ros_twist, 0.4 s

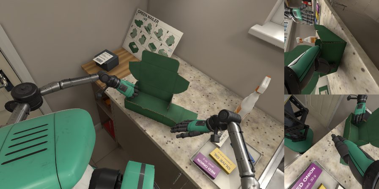R 339 -409 985, -21 -11 -97, 38 91 -18, 30, tips 56 104 74, 26 144 96, 4 153 102, -18 144 97, -40 123 85. L 599 -79 944, 59 -27 -76, 46 89 4, 3, tips 17 -37 124, 25 -56 126, 4 -54 124, -12 -51 122, -27 -52 109. Base. Camera -49 -207 1708, 65 7 -76, 17 -98 5

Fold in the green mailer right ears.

right_twist: {linear: {x: 0.081, y: 0.029, z: -0.081}, angular: {x: -0.10, y: -0.04, z: 0.02}}
right_gripper: {position: 0.030}
right_thumb: {thumb_x: 0.000, thumb_y: 0.000, thumb_z: 0.000}
right_index: {index_x: 0.000, index_y: 0.000, index_z: 0.000}
right_middle: {middle_x: 0.000, middle_y: 0.000, middle_z: 0.000}
right_ring: {ring_x: 0.000, ring_y: 0.000, ring_z: 0.000}
right_little: {little_x: 0.000, little_y: 0.000, little_z: 0.000}
left_twist: {linear: {x: 0.000, y: 0.000, z: 0.000}, angular: {x: 0.00, y: 0.00, z: 0.00}}
left_gripper: {position: 0.000}
left_thumb: {thumb_x: 0.000, thumb_y: 0.000, thumb_z: 0.000}
left_index: {index_x: 0.000, index_y: 0.000, index_z: 0.000}
left_middle: {middle_x: 0.000, middle_y: 0.000, middle_z: 0.000}
left_ring: {ring_x: 0.000, ring_y: 0.000, ring_z: 0.000}
left_little: {little_x: 0.000, little_y: 0.000, little_z: 0.000}
cmd_vel: {linear: {x: 0.000, y: 0.000}, angular: {z: 0.000}}
